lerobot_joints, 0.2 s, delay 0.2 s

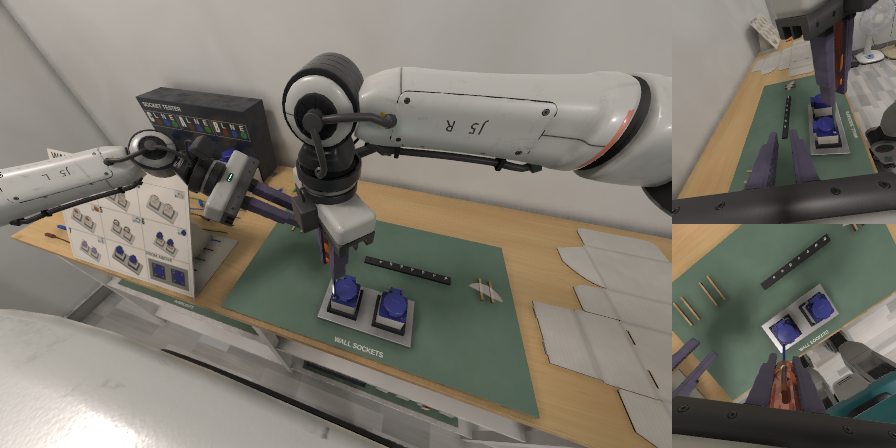R joints 102 -3 -88 92 -78 91 139, 343 94 216, 1 -1 -100, -69 -73 0, 25. L joints 48 81 -52 117 -54 48 -69, 430 187 216, 26 -79 -55, -96 -18 -19, 20. Torso joints 377. Base. Camera 145 24 545, 64 21 -74, 31 -95 0
{"right_j1.pos": 102.4, "right_j2.pos": -3.3, "right_j3.pos": -88.5, "right_j4.pos": 92.1, "right_j5.pos": -78.0, "right_j6.pos": 91.0, "right_j7.pos": 139.0, "right_grip.pos": 19, "left_j1.pos": 47.5, "left_j2.pos": 81.1, "left_j3.pos": -52.5, "left_j4.pos": 117.4, "left_j5.pos": -53.9, "left_j6.pos": 47.6, "left_j7.pos": -68.6, "left_grip.pos": 16, "t1.pos": 377.0, "forward.pos": 0.0, "left.pos": 0.0, "turn_left.pos": 0.0}

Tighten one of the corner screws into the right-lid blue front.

{"right_j1.pos": 102.0, "right_j2.pos": -2.6, "right_j3.pos": -88.6, "right_j4.pos": 92.7, "right_j5.pos": -78.2, "right_j6.pos": 90.3, "right_j7.pos": 139.9, "right_grip.pos": 0, "left_j1.pos": 47.6, "left_j2.pos": 81.0, "left_j3.pos": -52.4, "left_j4.pos": 117.3, "left_j5.pos": -54.0, "left_j6.pos": 47.7, "left_j7.pos": -68.5, "left_grip.pos": 16, "t1.pos": 376.5, "forward.pos": 0.0, "left.pos": 0.0, "turn_left.pos": 0.0}
